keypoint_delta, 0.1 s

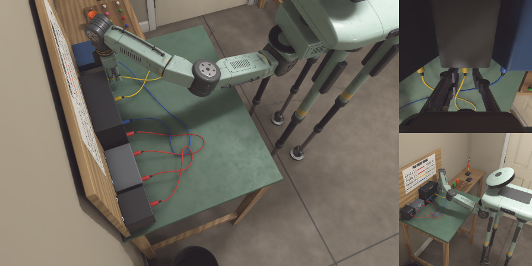R -268 1044 744, 1 100 0, -37 0 93, 30. Base. Camera 1105, 5 90 44, 100 -6 0

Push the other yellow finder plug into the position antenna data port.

R510480504 B500500500
